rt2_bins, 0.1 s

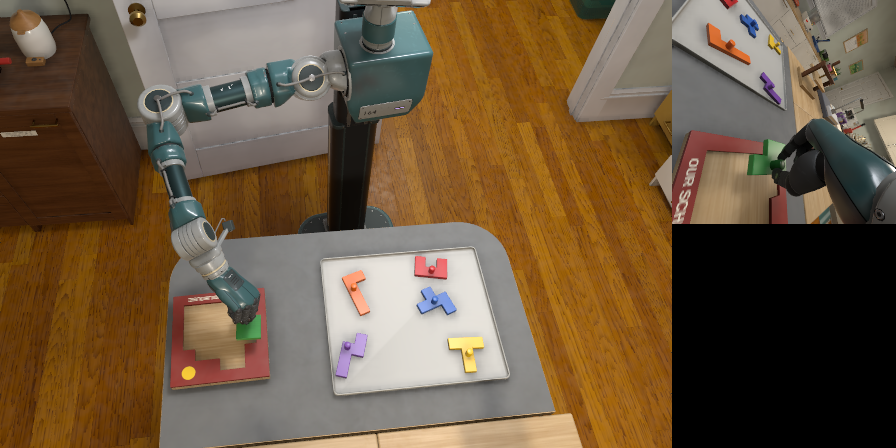R 518 -419 103, 32 -16 -94, 60 80 6, 4, tips 15 31 124, 16 57 126, 6 44 69, -10 41 61, -21 40 55. Base. Camera 1024 -353 1260, -51 14 -85, 23 97 3

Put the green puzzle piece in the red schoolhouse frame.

0 124 110 127 128 128 131 255 128 128 128 128 128 128 128 128 128 128 128 128 128 128 128 128 128 128
